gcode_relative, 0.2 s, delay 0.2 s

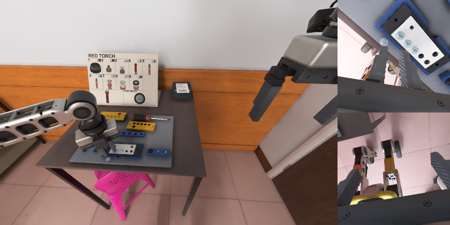R 300 -205 314, 0 0 -100, 0 -100 0, 110. L 351 238 67, 0 0 -100, 54 -84 0, 21. Base. Camera 124 5 461, 75 5 -66, 6 -100 0

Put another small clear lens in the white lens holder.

T2 G91 G1 X-3.7 Y3.7 Z-10.1 A0.0 B-0.1 C-8.8 S20.5
